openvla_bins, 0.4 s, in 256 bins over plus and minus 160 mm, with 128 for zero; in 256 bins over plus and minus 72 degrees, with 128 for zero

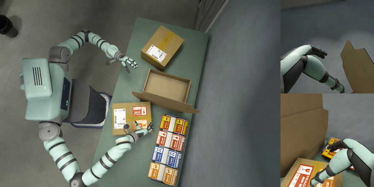R 18 177 1015, 3 -49 87, 99 15 5, 81, tips 13 -10 103, 18 89 104, 3 90 105. L -52 -153 1077, 58 81 12, -47 20 86, 81, tips 13 10 103, 18 -89 104, 3 -90 105. Base. Camera 1270, -1 -20 -98

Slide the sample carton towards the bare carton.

138 119 139 121 121 127 255 128 128 128 128 128 128 128 128 128 109 170 133 155 164 157 255 128 128 128 128 128 128 128 128 128 128 128 128
